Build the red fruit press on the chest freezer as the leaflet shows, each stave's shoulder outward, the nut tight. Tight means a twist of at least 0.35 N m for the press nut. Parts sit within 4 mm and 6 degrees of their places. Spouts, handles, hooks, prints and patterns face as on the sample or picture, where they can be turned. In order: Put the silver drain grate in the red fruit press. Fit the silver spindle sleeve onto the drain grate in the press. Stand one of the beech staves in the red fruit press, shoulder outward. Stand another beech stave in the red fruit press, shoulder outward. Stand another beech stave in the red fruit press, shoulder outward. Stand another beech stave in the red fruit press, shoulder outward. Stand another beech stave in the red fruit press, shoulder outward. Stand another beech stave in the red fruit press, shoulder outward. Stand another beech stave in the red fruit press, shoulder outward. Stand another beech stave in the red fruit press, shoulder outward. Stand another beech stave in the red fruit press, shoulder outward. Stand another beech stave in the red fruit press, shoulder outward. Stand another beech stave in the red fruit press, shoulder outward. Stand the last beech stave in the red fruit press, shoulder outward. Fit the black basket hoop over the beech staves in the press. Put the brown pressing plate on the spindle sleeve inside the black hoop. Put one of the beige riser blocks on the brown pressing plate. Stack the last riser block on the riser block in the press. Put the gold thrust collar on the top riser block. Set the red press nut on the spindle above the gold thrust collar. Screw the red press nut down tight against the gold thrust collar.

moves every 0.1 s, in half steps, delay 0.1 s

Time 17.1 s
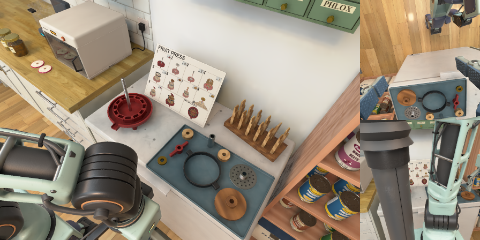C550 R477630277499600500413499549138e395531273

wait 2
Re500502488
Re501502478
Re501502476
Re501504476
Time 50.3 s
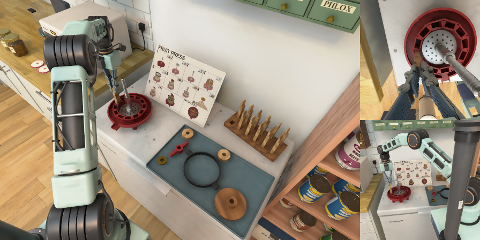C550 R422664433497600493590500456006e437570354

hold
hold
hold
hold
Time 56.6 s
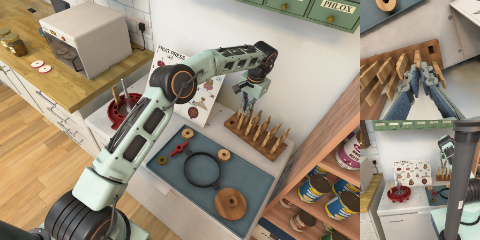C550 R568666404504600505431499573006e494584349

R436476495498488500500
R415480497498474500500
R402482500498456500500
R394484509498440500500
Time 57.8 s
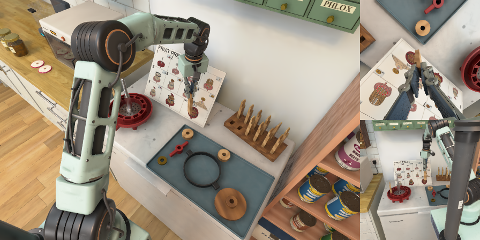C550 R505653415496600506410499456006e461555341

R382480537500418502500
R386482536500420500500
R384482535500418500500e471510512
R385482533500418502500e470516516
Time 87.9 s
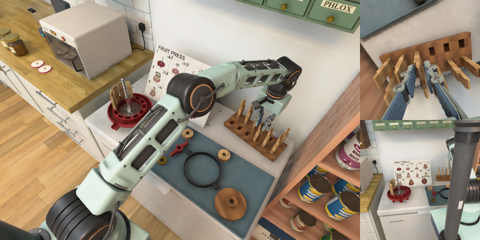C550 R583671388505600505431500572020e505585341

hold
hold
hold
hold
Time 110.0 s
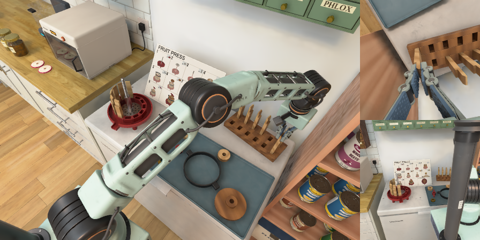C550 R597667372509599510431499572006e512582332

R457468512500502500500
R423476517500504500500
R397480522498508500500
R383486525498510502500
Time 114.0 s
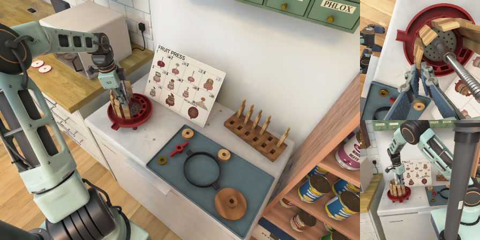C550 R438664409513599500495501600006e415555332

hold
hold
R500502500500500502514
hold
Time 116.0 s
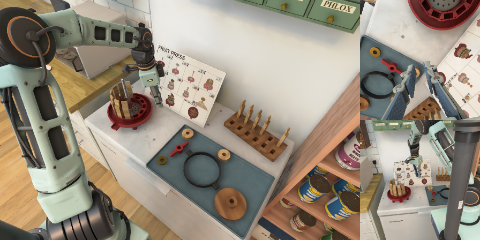C550 R480655402515599503481500598021e431547330

R624506481501484494500
R622506480501484494500
R620504482501486496500
R622504482501486496500
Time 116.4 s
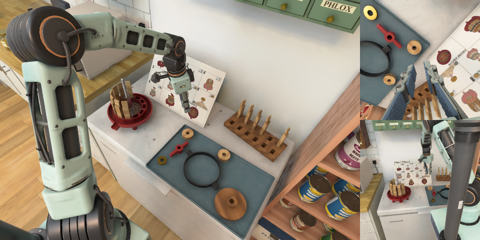C550 R507656397518598506470500595021e443547332

R622504480501484494500
R622504480503484495500
R620504482503484496500
R624506481503484496500e571524515
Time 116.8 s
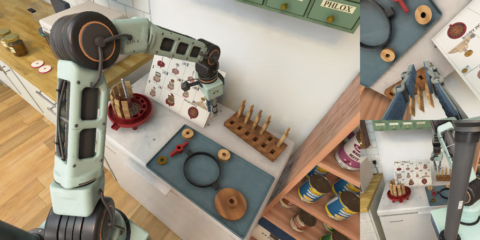C550 R533657393520598509459500591021e458550335

R624506483503484495500e571526511
R622504482503484495500e577528504
R622504480503484495500
R624504481503484495500
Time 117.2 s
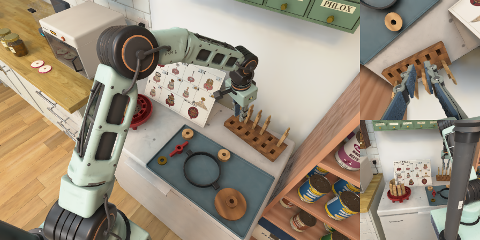C550 R560658388521597513448500585021e474555337

R620504482503486496500
R622504482503486496500
R620506482505484495500
R610506482505486495500
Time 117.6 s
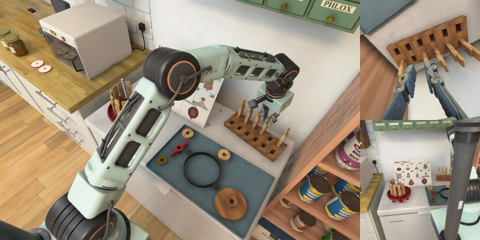C550 R587659384521596517438500579021e494566335

R597504485503488496500
R567502493503490496500
R542502494
R516498499
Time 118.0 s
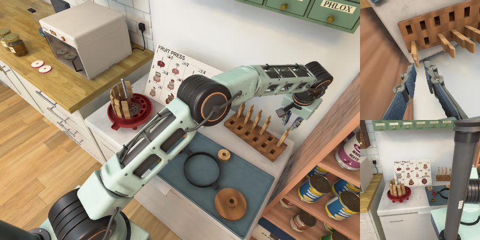C550 R605660381521596521432499573021e511579331

R504500501
hold
R500500500
R500502500
R500514500500498500500
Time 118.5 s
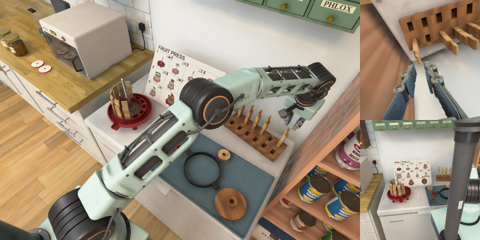C550 R607660381522595521432499573021e512581330

R500526502
R502536500
R500538500
R500536500
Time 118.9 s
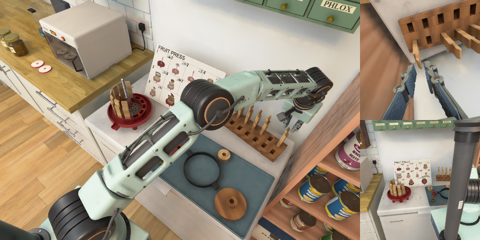C550 R607665381521595521431499573021e513583330

R500530500
R500516500
hold
hold
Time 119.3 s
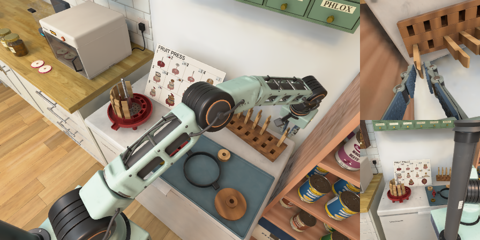C550 R607671381521595521431499573021e514585331

R500500500500500500479
hold
hold
hold
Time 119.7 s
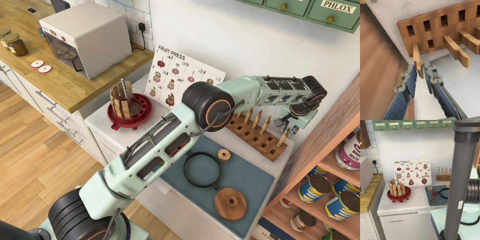C550 R607671381521595521431499573014e514585331

hold
hold
hold
hold
R500486500
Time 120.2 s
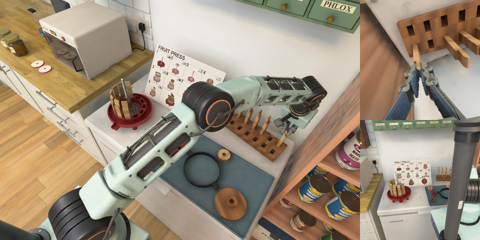C550 R607671381521595521431499573006e514585331

R498470502
R494460501
R483462503
R456470507e457452512
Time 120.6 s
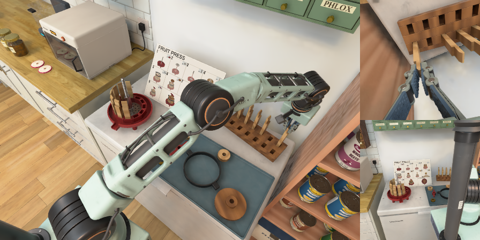C550 R606666381522595521431499573006e513582330

R426476513
R398482518
R381486520498504500500
R375490521
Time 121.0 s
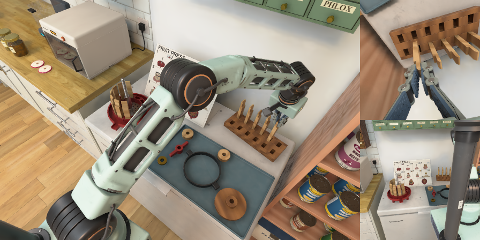C550 R591660384522595522431499573006e500568333

R375492521498504502500
R378494520499504504500
R375492521500504502500
R373492523500504502500
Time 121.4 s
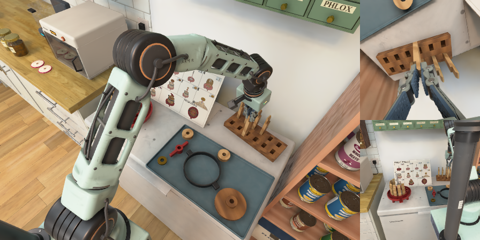C550 R564658389523595521434500575006e480555333

R375492521498504502500
R377494524498504502500
R377492524500504502500e421480488
R377492522500504502500e425484487
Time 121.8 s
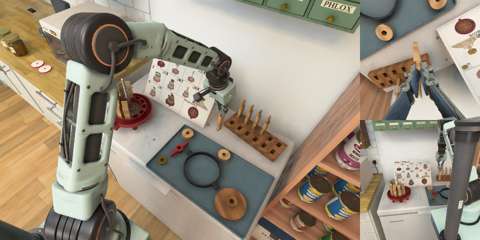C550 R536657394523595520436500577006e462547330

R375494521500504502500
R377492522498504500500
R379492522498504500500
R377494522500504502500
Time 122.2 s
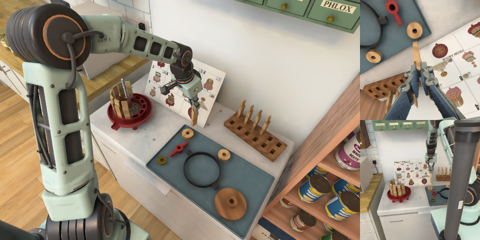C550 R509655399524595519438500579006e446543326

R375494523500504502500
R375494521500504502500
R377494524500504500500
R375494523500504500500
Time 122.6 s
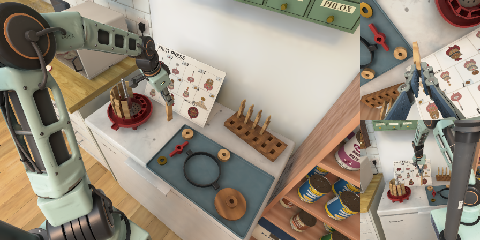C550 R483653404524595518441500581006e434542323

R379494522500504502500
R386498519500504502500e447516497
R400502518e449518500
R430510514500502500500
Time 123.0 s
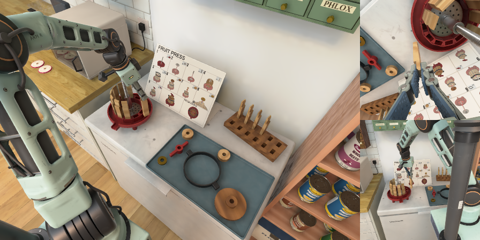C550 R457652409525595516444501583006e422545322

R462512506
R485508503
hold
hold
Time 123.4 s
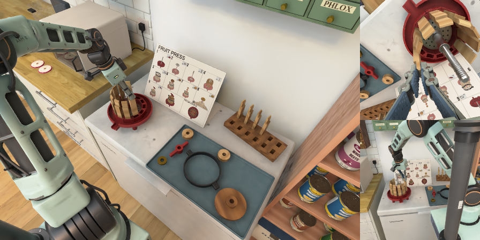C550 R446654411526595516445501583006e416548323

hold
R500510500
R500520502502502500500
R500522502
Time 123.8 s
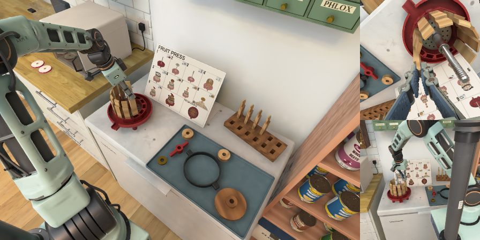C550 R446655411525595516445501583006e416548323

R500518500
R500522500
R500526500
R500526500
